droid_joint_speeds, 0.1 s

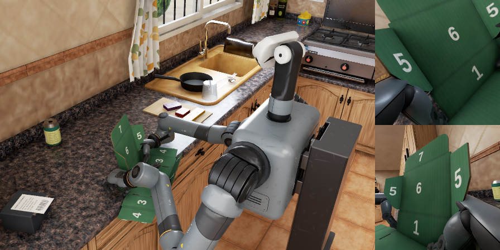R joints 37 16 0 50 99 -77 -44, 622 -75 935, -29 82 -50, 73 52 44, 52, tips 13 15 123, 27 83 124, 6 83 125, -16 83 121. L joints 10 22 -39 107 -12 -59 59, 574 79 926, 25 -15 -96, -97 -6 -25, 30, tips 17 -22 124, 25 -67 124, 6 -70 124, -15 -70 121. Torso joints 747. Base. Camera -201 928 1866, 43 -75 -50, -85 -52 4

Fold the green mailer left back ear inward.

[0.02, -0.01, -0.01, -0.02, -0.01, 0.01, 0.00, 0.35, 0.004, -0.011, 0.000, 0.000, 0.000, 0.000, 0.000, 0.000, 0.000, 0.000, 0.000, 0.000, 0.00, 0.01, 0.01, 0.00, 0.02, 0.01, -0.01, 0.71, 0.000, 0.000, 0.000, 0.000, 0.000, 0.000, 0.000, 0.000, 0.000, 0.000, 0.000, 0.000, 0.000, 0.000, 0.000, 0.00]
